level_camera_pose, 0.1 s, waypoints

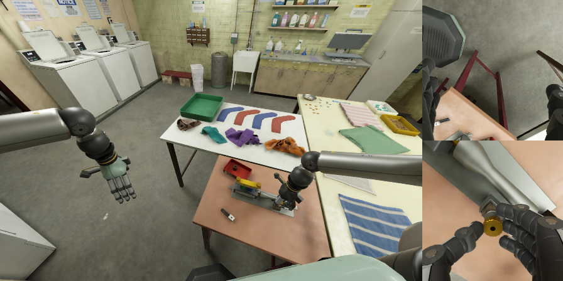R 353 711 305, 0 100 0, 88 0 48, 20, tips 0 -19 145, 23 13 146, 0 18 147, -23 14 146. L -351 525 308, 0 100 1, -41 -1 91, 126, tips 0 76 145, 23 -74 147, 0 -74 147, -23 -74 147. Base. Camera 1657, 0 69 73, 100 0 0
R588678326500600500588500548020t500500500i500500500m500500500r500500500 L412631327500600501459499591126t500500500i500500500m500500500r500500500 B500500500

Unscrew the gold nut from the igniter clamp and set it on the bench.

R588675326500600500588500547004t500505499i500499500m500495498r500499500 L412631327500600501461499592126
